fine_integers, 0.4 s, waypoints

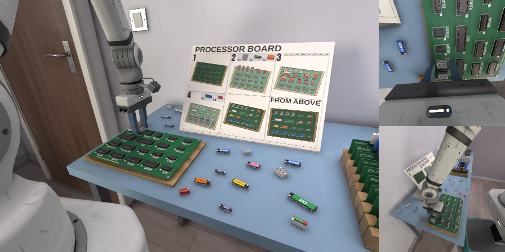R 540 72 37, 0 1 -100, -97 26 0, 35. Base. Camera -12 -221 324, 88 20 -44, 19 -98 -6
54030,7192,3692,-19157,24868,94,3514,0,0,0

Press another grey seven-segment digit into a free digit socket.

56233,7048,5284,-20769,23547,99,3914,-2,0,0
